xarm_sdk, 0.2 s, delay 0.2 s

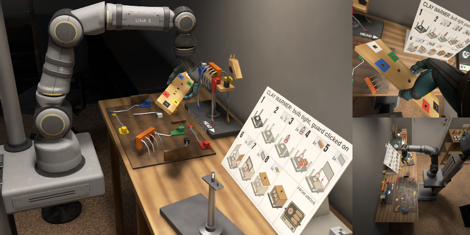R 427 -34 287, -44 37 -81, 66 -48 -58, 50, tips 12 8 104, 20 71 105, 5 71 105. Base. Camera 43 -1132 761, 29 85 -44, 95 -33 0
arm.set_servo_cartesian([427.2, -34.2, 287.0, -144.5, -2.0, 52.7])
arm.set_gripper_position(528)
arm.move_thumb(12.4, 8.3, 104.5)
arm.move_index(19.7, 70.9, 105.2)
arm.move_middle(4.9, 70.9, 105.2)
base.move(0.0, 0.0, 0.0)

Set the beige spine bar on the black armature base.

arm.set_servo_cartesian([412.7, -126.7, 303.2, -150.9, -11.7, 68.4])
arm.set_gripper_position(371)
arm.move_thumb(14.4, 37.2, 98.5)
arm.move_index(18.8, 56.3, 103.3)
arm.move_middle(5.2, 56.2, 102.2)
base.move(-0.2, 0.1, 0.0)
